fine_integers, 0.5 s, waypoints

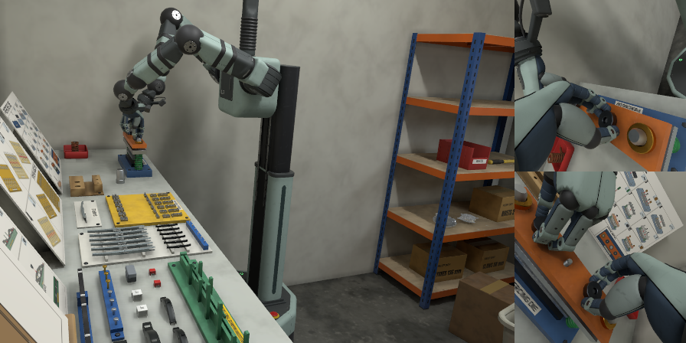R 472 -108 136, 0 0 -100, 99 13 1, 21, tips 13 21 104, 20 54 106, 5 55 105, -8 36 47. L 470 -4 137, 1 -2 -100, 48 88 -1, 21, tips 13 -22 104, 20 -54 105, 6 -56 106, -8 -36 47. Base. Camera 734 1629 470, -41 -87 -26, -91 40 8
47218,-10823,13595,20726,23569,65,2074,1272,2137,10446,2044,5442,10607,491,5500,10478,-815,3563,4723,47016,-364,13682,7823,30326,-205,2072,1292,-2174,10417,2029,-5410,10547,568,-5603,10555,-827,-3581,4728,0,0,0

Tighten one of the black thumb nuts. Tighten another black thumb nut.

47244,-10947,13610,25543,18148,16,618,1349,3405,10112,1843,4437,10306,464,5025,10340,-811,3439,4821,47097,-181,13682,14554,27769,-102,572,1244,-3346,10121,1889,-4655,10318,541,-4785,10245,-823,-3509,4781,2,-9,-1
